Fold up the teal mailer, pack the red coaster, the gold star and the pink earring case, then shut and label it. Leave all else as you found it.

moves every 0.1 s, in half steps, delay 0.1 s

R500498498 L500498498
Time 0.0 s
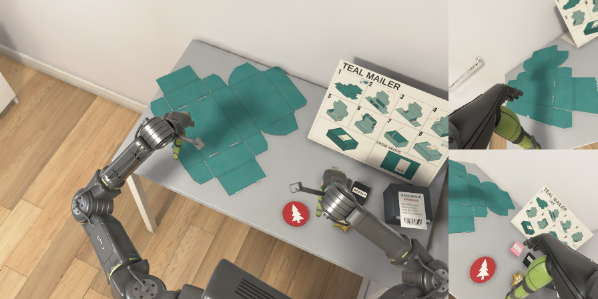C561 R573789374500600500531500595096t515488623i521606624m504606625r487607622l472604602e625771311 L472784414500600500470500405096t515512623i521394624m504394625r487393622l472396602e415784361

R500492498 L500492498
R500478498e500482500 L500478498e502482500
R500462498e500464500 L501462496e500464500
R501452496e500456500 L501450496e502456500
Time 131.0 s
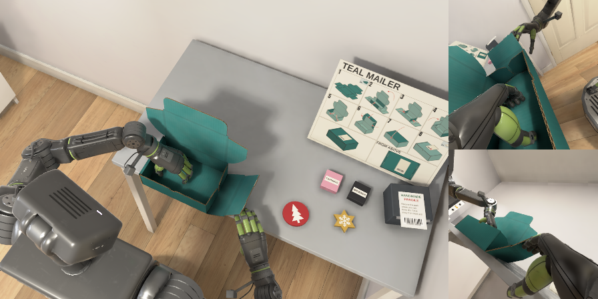C561 R515828365471544585485410541083t515497625i520594626m504596626r488596622l473595607e519803248 L461832407501600501403500526066t515494624i521412625m504413625r487412621l472411609e367799405

R487478522491464496500t500503501m500498500
R487480522491464494500t501515501i501494500m500496500
R486480524493464494500t501526499i501488500m500493499
R486482524493466494500t501522499 Li500500499
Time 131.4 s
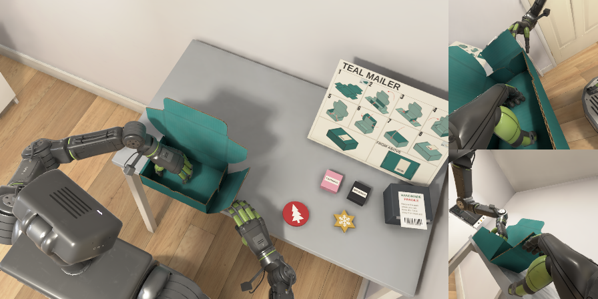C561 R512823369451550571471413541075t515503626i520591626m504593626r488594622l473591608e534795258 L461832407501600501403501526066t515494624i521413626m504413625r487412621l472411609e367799405

R484484523493466494500t500488499i501508499m500503500 Lt500495500
R484486525494464492500
R481488529494464492500i500513499
R481490529494466492500i500508499 Li500500501
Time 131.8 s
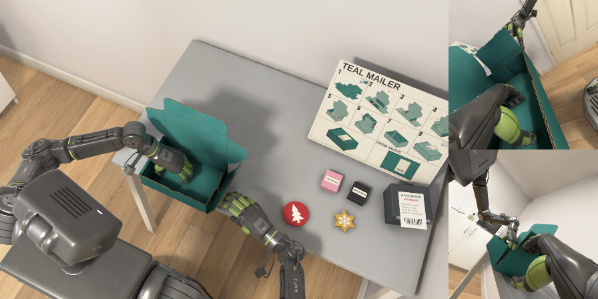C561 R508820373436556553457417535067t515508626i521588626m504592625r488594622l473591608e542793271 L462832407501600501403501526066t515494624i521413625m504413625r487412621l472411609e367799405

R482490527494466490500i500506499 Lm499492502
R485492519495476493500
hold
Ri500502500
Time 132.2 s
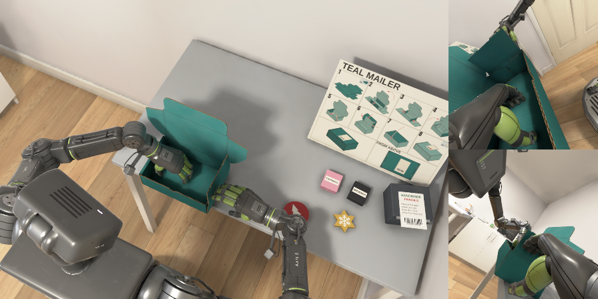C561 R504818377429562535445421527079t515501625i521595625m504593625r488594622l473591608e544795285 L461832407501600500403501526066t515494624i521412626m504413625r487412621l472411609e366799405

R500500502500500500500 Lt500495501
Ri500501500
Ri500498500m500498500r500498500l499498501
R486490509497500493500t500510500i500487501m500488500r500489500l499488501
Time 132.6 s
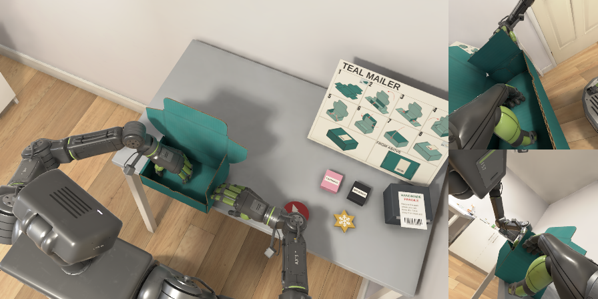C561 R504818377429562534444421527079t515501625i521596625m504593625r488594622l473591608e544795286 L461832407501600501403501526066t515494625i521413626m504413625r487412621l472411609e366799405

R463476520492500482500i500486501r500489500
R453478524487500475500t500509499i500487500m500488500r500489500l500491499
R453492524486500472500t500509500i500490500r500490500l500498499
R458502521486500470500t499509500i500495500m500495500r499495500l500498500 Lm498491501
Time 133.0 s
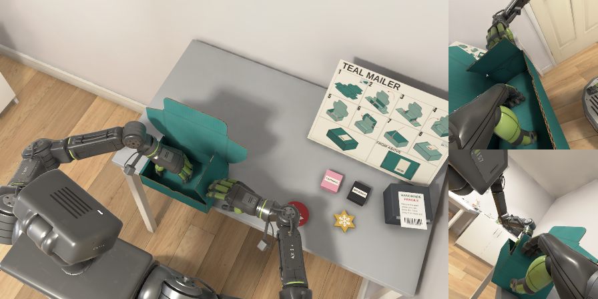C561 R498815380437571530436430530055t516510625i521579625m504581625r488583622l472579609e546792288 L462832407501600501403501526066t515494625i521413626m504413625r487412621l472411609e367799405

R463508518486500470500t499500500i500499500m500500501r499495500 Lt499494500
R479508512490500479500t500510499i500494499m500496500
Rt502521496i500488498m500492499r500498500 Lt500495499
R506500499504500509500t502527493i499485497m500491498
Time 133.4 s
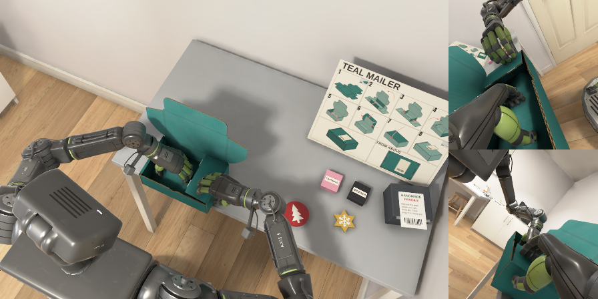C561 R491816383452585523423447536044t515516625i521574625m504576625r487576622l472577609e549788294 L461832407501600501403501526066t515493625i521413626m504412625r487412621l472411609e367799405

R513494495511500523500t500497500i500503500m500500501
R512492494512502527500t499492501i500508501m500504501 Li500500499
R507494497511502525500t499487502i501510501
R502498502505500507500t500494501i500504501m500503501 Lm499492501
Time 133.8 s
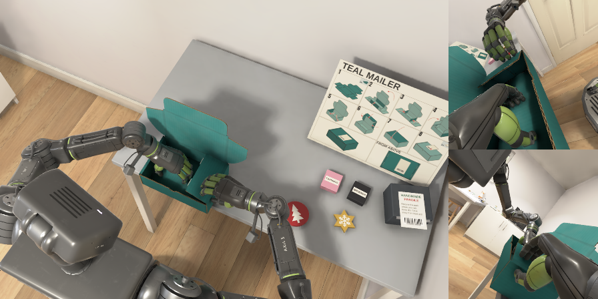C561 R493815382442576528431435533033t515524623i521572625m504572625r487575622l472577609e547791290 L461832407501600500403501526066t515494624i521413626m504412625r487412621l472411609e366799405

R495504505493498486500t500499500i500499500
R490510506486498472500t500502500m500502501 Lt500495501
R490512508485500468500 Li500500501m499493502
R490516508485500468500t500501500m500502500
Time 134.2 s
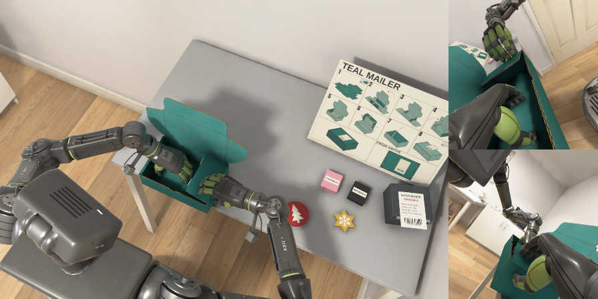C561 R493816383446581525427441534041t515518624i521575625m504574625r487575622l472577609e548789292 L461832407501600500403501526067t515494624i521413625m504412625r487412621l472411609e366799405

R488520506485500468500
R488522506483500467500
R492520506483500467500 L498522500m499493502
R497514505489500475500
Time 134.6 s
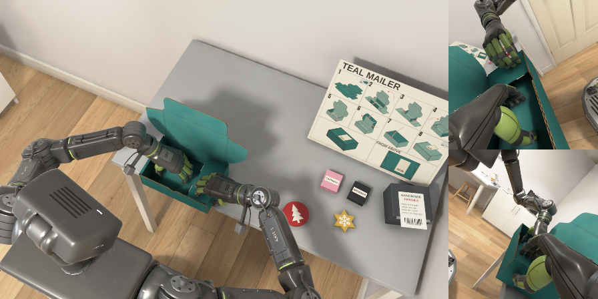C561 R491820383468594515416465540041t515519624i521574625m504576625r487575622l472577609e550784298 L461832407501600501403501526066t515494624i521413626m504412625r487412621l472411609e367799405

R500506502m500499500 Lm500494501
Rm500498500 Lt499496500
hold
Rt500502500i500501500m500500501r500497500l500498500
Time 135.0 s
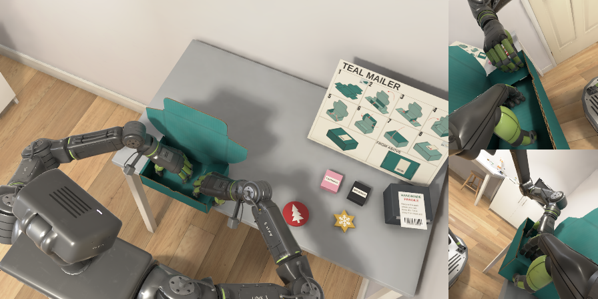C561 R491822384478597510412476542041t515519624i521574625m504576625r487575622l472577609e550783302 L461832407501600501403501526066t515493624i521413626m504412625r487412621l472411609e367799405

R500508502496500491500t500505500m501500500r500494500l500496500
R497512503490500479500m500501500l500496500
R495516503485500474500t500504500m500500499r500499500l500496500 Li499500499m499495501
R495520503486500472500t500501500m500499500r500499500l500499500
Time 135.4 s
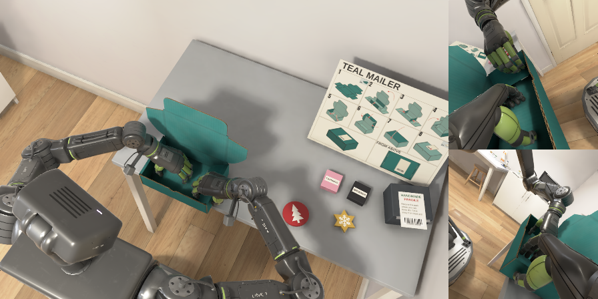C561 R491823384488599506411487543038t515523624i521575625m504576625r487571622l472573609e550782305 L461832407501600501403501526066t515493624i521413626m504412625r487412621l472411609e367799405

R498520502486500470500t501506499i500497500m500497500 Lm499495502
R498518502486500470500m500497500
R502512500490500479500t500506499i500496500 Li501500501
R507506497t500506499i500497500m500497500r500498499l500499500 Lm499495502
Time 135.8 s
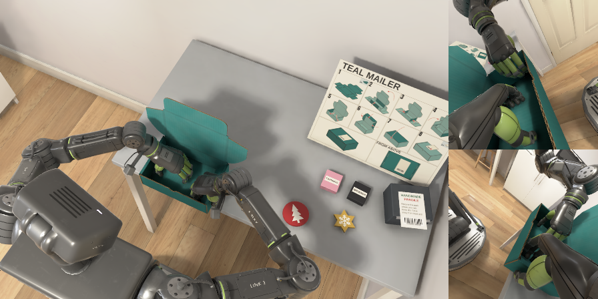C561 R491827384510599496410510543033t515526624i521573625m504574625r487571622l472572609e549781314 L461832407501600501403501526066t515494624i520413625m504412625r487412621l472411609e367799405

R509504496498500500500t500507499i500496500r500498499l500498500
R509504498t500507498i500495499m500496499r500497499 Lt498496501
R507502497t500506499i500494499m500496499l500497500
R507500497t500506499i500493499m500495499
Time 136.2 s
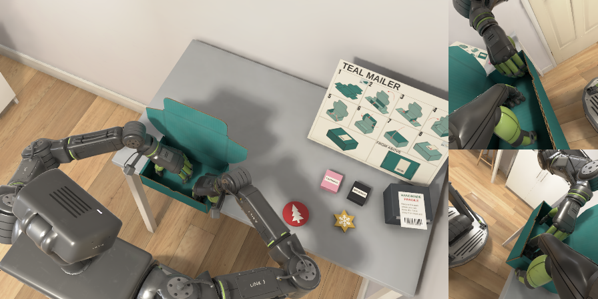C561 R492828383511599495411512543025t515531623i521571625m504572625r487570621l472570609e549780315 L461832407501600500403501526066t515494625i521413626m504412626r487412621l472411609e367799405

Rt500506499r501497500 Lm499496501
Rt501508498i500492498m500494498l500499500 Lt498496500
R507500497504500509500t501509498i499490498r501497499l500499500
R509498496511500523500t501510497m500493498r500496499
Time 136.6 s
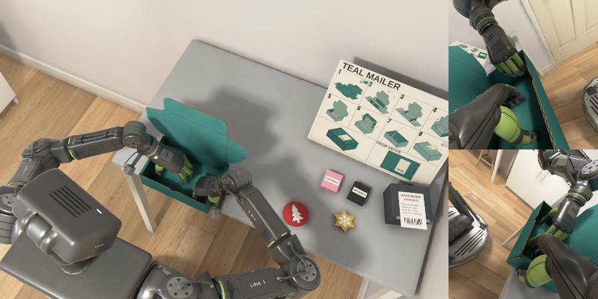C561 R492828383510599495410511543023t515533623i521570625m504571625r488569621l472568609e549780314 L461832407501600500403501526066t515493625i521413626m504412626r487412621l472411609e367799405

R512496494515500532500t501511497i499490498r500496499 Lt498497499
R511494496515500534500t501511496i500489497m500493498l500499500
R509494498512500527500t501512496i500488497m500492498r500495499 Lm500497501
R506496499510502519500t502513496i500488497l501498500
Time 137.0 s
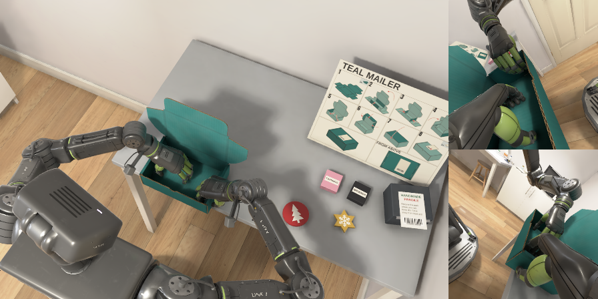C561 R493827382488599505410487542019t515535623i521569625m504569625r488568621l472567609e550782305 L462832407501600500403501526066t515493624i521413626m504411625r487412621l472411609e367799405

R504494501506502512500t502514495i500488497 Li499500499
Rt502515495i500487497m501492498r500495499
Rt502517494i500486496m501492497l500498499
Rt503518494m501491497r501494499 Lm500499501
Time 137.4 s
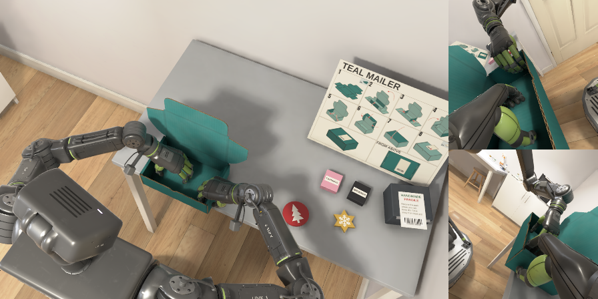C561 R493827382482598508412480542018t515535623i521568625m504568625r487568621l473567610e550783301 L462832407501600500403501526066t515493624i521413625m504411625r487412621l472411609e367799405

Rt503520493i499485496m500491497
Lt498498501
Rt503522492i499484495m500490497r500493498l500499500 Lm499499502
Rt503523490i500483494m500490496 Lm499500502
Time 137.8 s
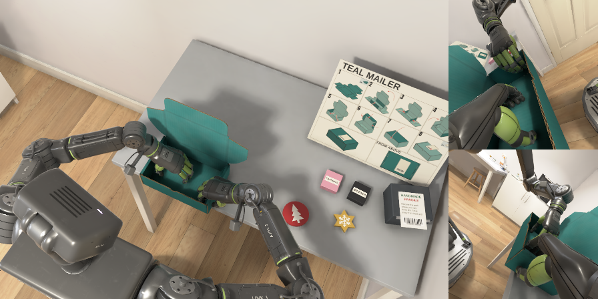C561 R493827382482598508412480542017t515535623i521567625m504567625r488567622l472566609e550783301 L462832407501600500403501526066t515493624i520413625m504411625r487412621l472411609e367799405

Rt503525490i500483494m500490496
Rt504525489i499483494m500490496r501494498l500499500
Rt503520492i499488496m501493498r500496499
R497496503496500491500t501507498i500497499m500499500r500499500
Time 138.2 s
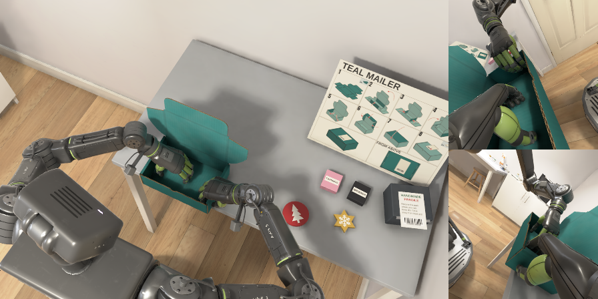C561 R494827382482598508412480542010t515538623i521562624m504563624r488563621l472565609e550783301 L462832407501600501403501526066t515494625i520413625m504413625r487412621l472411609e367799405

R493498505492500480500t500498501i501504501m500503501r500503501l500502500
R493500505489500475500t500495500i500506500m500506500r500505501l500504500
R493502505488500473500r500505500l500505500 Lt499497500
R491504504486500472500i500502500m500502500l500503500 Lm500499501
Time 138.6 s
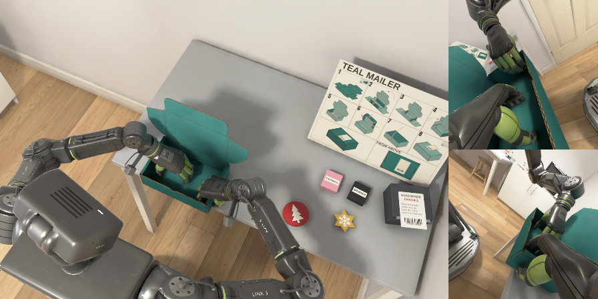C561 R494827382496600502410496543017t515534623i521566624m504567624r488566622l473567609e550782306 L462832407501600501403501526066t515494625i520413625m504413626r487412621l472411609e367799405

R493502505487500475500i500499500
R497500503493500484500t500495501i500499501m500500501r500501500l500502500 Lm500499501
hold
Ri500501500
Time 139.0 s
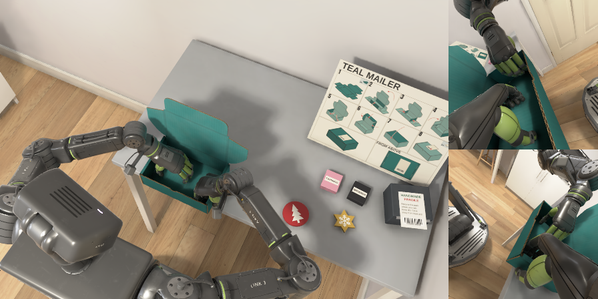C561 R493828383511599495411512543022t515531623i521567625m504568625r488569621l473570609e549780314 L462832407501600500403501526066t515493625i520413625m504412625r487412621l472411609e367799405

Rt500497501i500501500
Rt500497500 Lt499497500
Rt500497500i500501500m500501500
Rt500498500i500501500
Lm500500501
Rt500504500i500497500m500495500r500496501l500495500
hold
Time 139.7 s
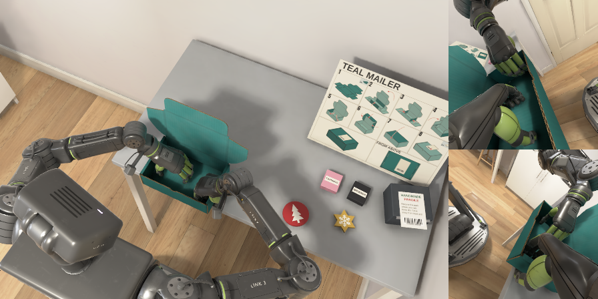C561 R493828383511599495410512543029t515525624i521568625m504569625r488569621l473571609e549780314 L462832407501600501403501526066t515494624i520413625m504412625r487412621l472411609e367799405

Ri500497500m500495500r500496500l500495500 Lt498497500
Rt500503500i500497500m500495500r500494500l500496500
Rt500503500i500497500m500495500r500494500l500496500
Ri500496501m500495500r500495500l500496500
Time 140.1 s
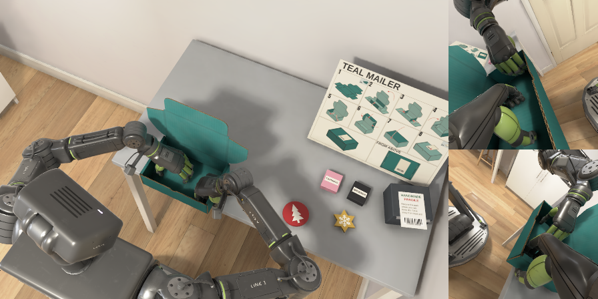C561 R493828383511599495410512543020t515530624i521565625m504563625r488564622l473565609e549780314 L462832407501600501403501526066t515494624i520413625m504412625r487412621l472411609e367799405

Rt500503500i500496500m500500499r500494500l500496500 Lm500501501
R500500500t500503500i500495500m500501499r500499499l500496500
Rl500496500 Lt498498500
Rt501504499i500497499m500497500r500497499
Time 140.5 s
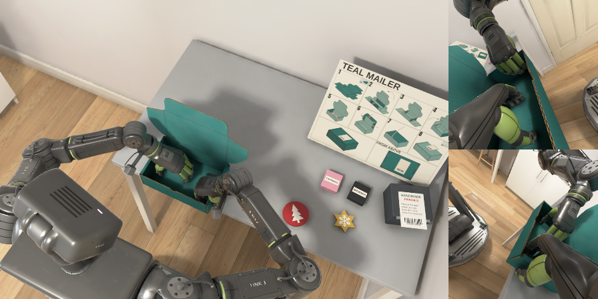C561 R493828383511599495410512543014t515532624i521561626m504562625r487559622l473560609e549780314 L462832407501600501403501526066t515494624i520413625m504412625r487412621l472411609e367799405

Rt502517494i499490496m500494498r500497499
Rt503528487i499484493m500491496r501495498
Rt504531485i499482492m500490496r501494498
Ri499483493r501496499l500499500
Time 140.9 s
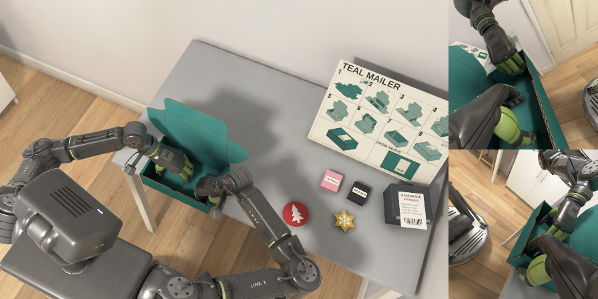C561 R493828383511599495410512543009t515535623i521558625m504559624r487559621l473558609e549780314 L462832407501600501403501526067t515494624i520413625m504412625r487412621l472411609e367799405

Rt503527487
Rr500497499
R498496500503500507500 Lt498496500
R500494498508500518500
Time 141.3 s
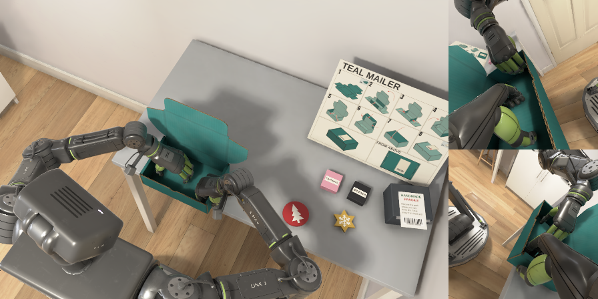C561 R493828383510599495410511543004t515538623i521556624m504557624r488557621l473557609e549780314 L462832407501600501403501526067t515495624i520413625m504413625r487412621l472411609e367799405

R502492498514500530500
R505492497515500534500
R504490499514502530500m501493496r501496498l500499500
R502490500510502521500 Lm499501502
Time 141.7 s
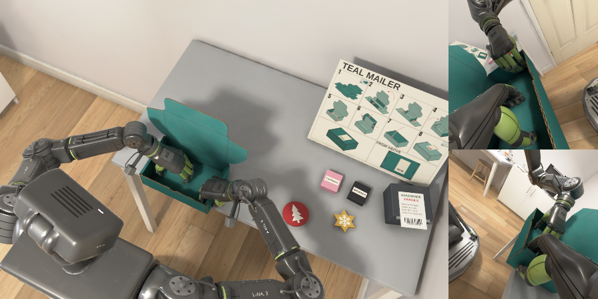C561 R494828382489599504410488542004t515539622i521557625m503557624r487558622l473558609e550782305 L462832407501600500403501526067t515495624i520413625m504413625r487412621l472411609e367799405

R500492502508502512500
R500492502t503525488l501496499 Lt498495500
Lm499500502
hold
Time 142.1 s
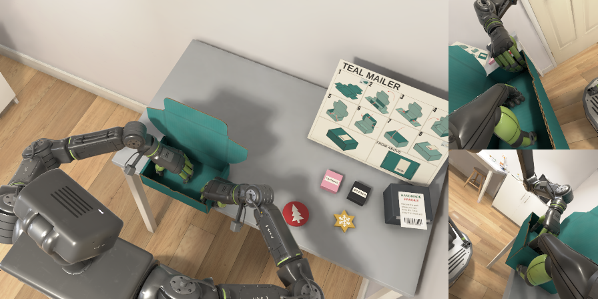C561 R494828382481598509412480542004t515539622i521557625m504557624r488558622l473559610e550783301 L462832407502600500403502526067t515495624i520413625m504413625r487412621l472411609e367799405

Lt499494501
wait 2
R498494502 L494500501
R502496502 L498480502
R525496508500498500500 L521480507t500500499
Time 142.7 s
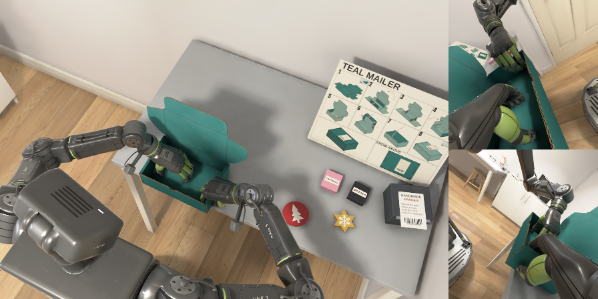C561 R494827383481598509412479542004t516539622i521557625m504557624r488558621l473559610e550783301 L462831407500600500403500526063t514490625i520413625m503412627r487412621l472411609e367799405

R547500509500494500500t502523490m500491496 L547488511t501503499m500500499
R555500511500492500500 L557494511t501504500m501500499
R555500513500492500500 L558494513t501503500
R552500514502492500500 L556496515m501500499
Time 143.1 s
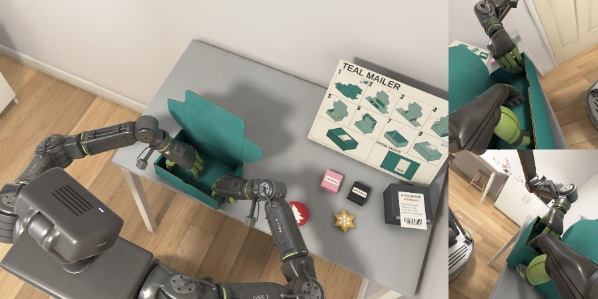C561 R504827385481598508410479538003t517540622i521559625m503557624r488556621l473556609e550783302 L472829410499600500403500526065t515493624i520413625m504413626r487412621l472411609e376798407

R550500514500492500500 L552498514
R531498507t500522490i499481492m501491495 L531498507
R508498502500498498500
hold
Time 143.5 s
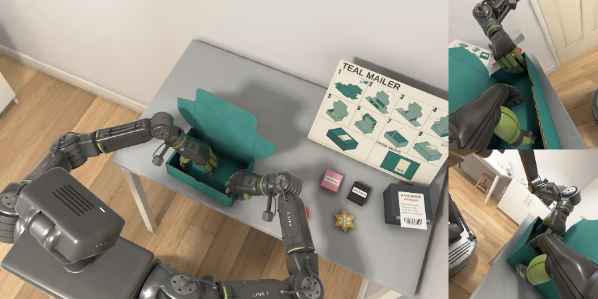C561 R513827388480598507408479534003t517540622i522559625m503557624r488556621l473556609e550783305 L481829413499600500403499526066t515494624i520413625m504413625r487412621l472411609e387796408

hold
L498498500
hold
hold
R497496497
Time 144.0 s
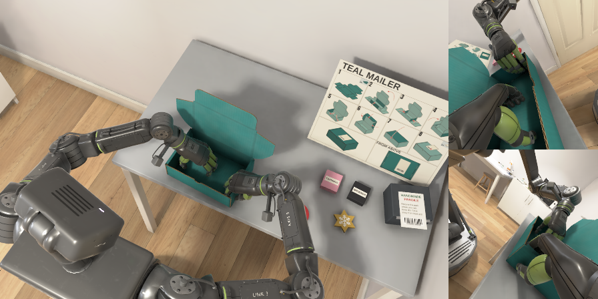C561 R513827388481598507408480534003t517540622i522559625m503557624r488556621l473556609e550782305 L481829413500600500403500526066t515494624i520413625m504413625r487412621l472411609e387796408

Rt499521490
hold
hold
R494496499497506493500t499511496i499490497m501495498r500499499 L500508502500504500500
R492496500495510487500t500501500i500500501m500500501r500501500 L501520506500508500500
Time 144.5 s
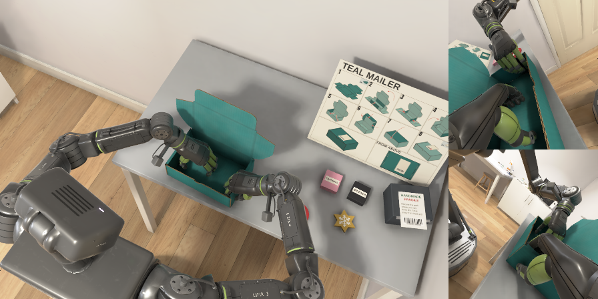C561 R513827387481598507408480534003t517540622i522559625m503557624r488556621l473556609e550782305 L481829413500600500403500526066t515494624i520413625m504413625r487412621l472411609e387796408

R491494502493512484500t500498500i500502500m500502500r500502500l500502500 L502524509500510498500
R493494503493514484500t500497500i500504500m499504500r500504500l500503500 L502520509500508498500
R492494500494514482500t500492500i500510499m500509499r500510500l500510500 L499514506500504500500
R494490501493512484500t499489501i500508500m500509500r500510501l500508500 Lt498499500m499498501
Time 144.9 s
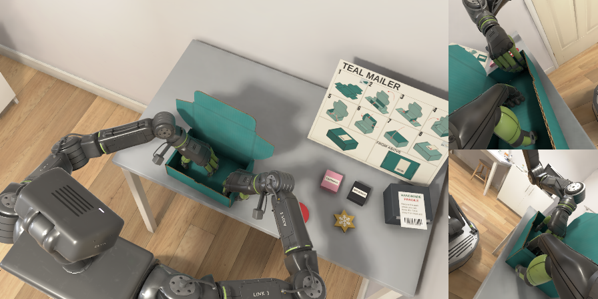C561 R512827387492600503410492543009t516536623i522561626m503559625r488558621l474557609e551780305 L482832414501600500405501532066t517495624i520413625m505414625r487412621l472411609e389796407

R499464506496508491500l499511500 L495514503t497499500
R502438511t499495501i499501500m501503501 Lm499497501
R504426511r499501500 Lt496498500
R508428512498500500500
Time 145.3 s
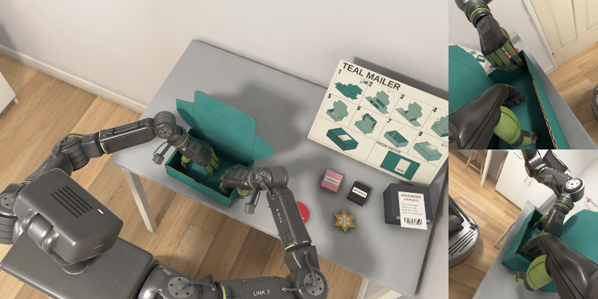C561 R512819388500600500413500549028t515526624i522568626m503568625r488568621l473569609e552776307 L482832414500600500405500533066t517495624i520413625m505414624r487412621l472411609e389796407

R532454524r500501500 Lt495498501i501500501m498496502
R552482534
R539498525 Lt494498500
hold
